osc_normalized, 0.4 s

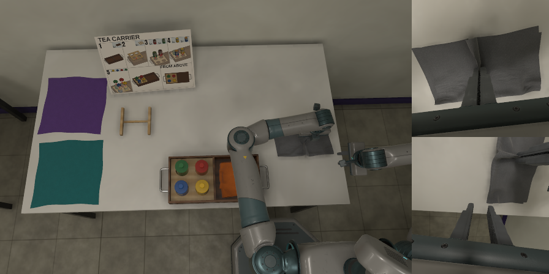R 478 -160 91, 25 1 -97, 97 4 25, 31. L 587 -28 22, 0 0 -100, 6 -100 0, 2. Base. Camera 141 436 1417, 32 0 -95, -1 -100 0

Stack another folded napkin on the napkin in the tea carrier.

[0.000, 0.000, 0.000, 0.000, 0.000, 0.000, 0.52, -0.002, -0.004, 0.133, 0.000, 0.000, 0.000, 0.99, 0.000, 0.000, 0.000]
